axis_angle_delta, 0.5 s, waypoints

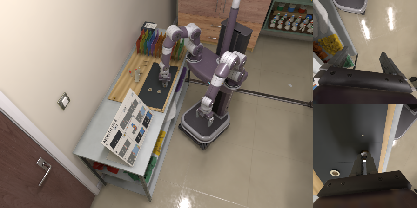R 327 -246 33, 1 1 -100, -63 77 0, 14. L 400 230 113, 0 0 -100, 0 100 0, 94. Base. Camera 1134 680 1482, -35 -47 -81, -74 67 -6

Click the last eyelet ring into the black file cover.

right position: -0.1 0.0 -1.4; rotation: -0.39 0.92 0.03 0.6
left position: 0.2 -0.1 0.1; rotation: 0.52 0.85 0.00 0.1
base: 0.0 0.0 0.0
